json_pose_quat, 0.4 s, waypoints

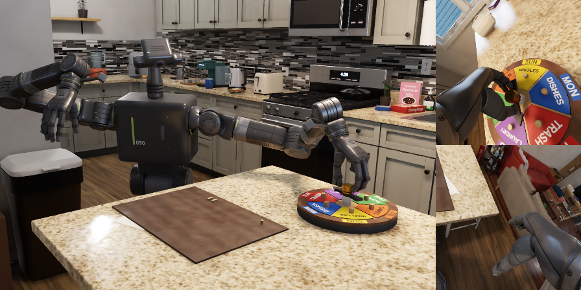R 410 -155 193, 0 0 -100, 100 0 0, 96, tips 15 -12 123, 21 106 124, 4 106 125, -13 107 122, -28 104 102. L 386 695 87, -1 0 -100, -66 -75 1, 37, tips 16 -21 124, 24 -73 125, 7 -73 125, -10 -41 59, -22 -39 53. Base. Camera 1620 565 484, -95 -19 -23, -20 98 1
{"right": {"position": [0.410, -0.155, 0.193], "rotation": [0.001, 0.707, 0.707, -0.003], "gripper": 0.096, "thumb": [0.015, -0.012, 0.123], "index": [0.021, 0.106, 0.124], "middle": [0.004, 0.106, 0.125], "ring": [-0.013, 0.107, 0.122], "little": [-0.028, 0.104, 0.102]}, "left": {"position": [0.386, 0.695, 0.087], "rotation": [0.002, 0.936, -0.352, -0.004], "gripper": 0.037, "thumb": [0.016, -0.021, 0.124], "index": [0.024, -0.073, 0.125], "middle": [0.007, -0.073, 0.125], "ring": [-0.010, -0.041, 0.059], "little": [-0.022, -0.039, 0.053]}, "base": [0.000, 0.000, 0.000]}

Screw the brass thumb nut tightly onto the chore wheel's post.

{"left": {"position": [0.385, 0.696, 0.088], "rotation": [0.001, 0.999, 0.042, -0.005], "thumb": [0.015, -0.021, 0.124], "middle": [0.007, -0.074, 0.125], "ring": [-0.010, -0.040, 0.065], "little": [-0.022, -0.040, 0.057]}}
